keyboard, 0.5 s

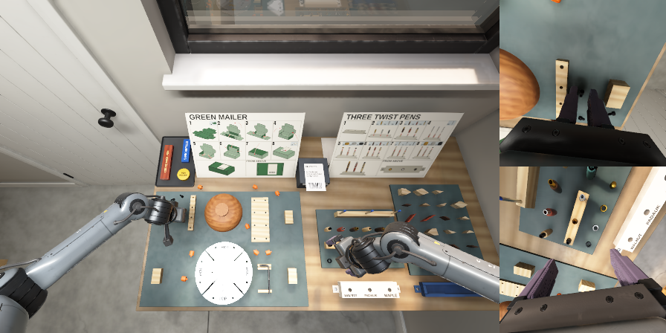R 300 823 4, 0 100 0, 51 0 -86, 94. L -272 903 143, 1 100 8, -100 0 5, 21. Base. Head 0 69. Camera 1813, 0 93 36, 100 0 0

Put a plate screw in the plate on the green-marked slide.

L> f8
